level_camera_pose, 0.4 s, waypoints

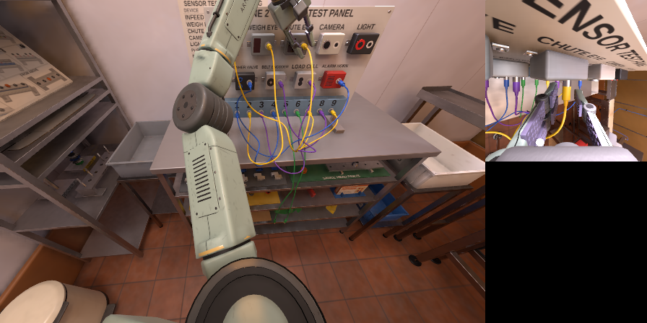R 190 98 604, 60 74 28, 76 -64 7, 29. Base. Head 10 45. Camera 1313, 0 71 71, 100 0 0
R547525401560574528576436507029 B500500500 E500500

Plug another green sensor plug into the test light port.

R545521398560575528576436507029
